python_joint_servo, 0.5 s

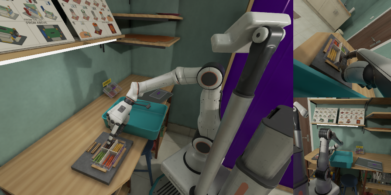R joints -25 3 116 34 71 -142, 422 347 46, 16 21 -97, -42 90 12, 0, tips 46 111 134, 40 154 173, 8 57 91, -14 54 84, -31 53 78. Torso joints 316. Base. Camera -177 585 652, 69 -52 -49, -58 -81 4
arm.servo_j([-0.428, 0.060, 2.032, 0.594, 1.231, -2.482])
arm.gripper.move(0.000)
arm.move_thumb(0.046, 0.111, 0.134)
arm.move_index(0.040, 0.154, 0.173)
arm.move_middle(0.008, 0.057, 0.091)
arm.move_ring(-0.014, 0.054, 0.084)
arm.move_little(-0.031, 0.053, 0.078)
torso.move(0.316)
base.move(0.000, 0.000, 0.000)

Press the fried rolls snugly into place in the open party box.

arm.servo_j([-0.430, 0.036, 2.000, 0.554, 1.268, -2.442])
arm.move_index(0.041, 0.156, 0.173)
arm.move_ring(-0.014, 0.053, 0.083)
arm.move_little(-0.030, 0.053, 0.078)
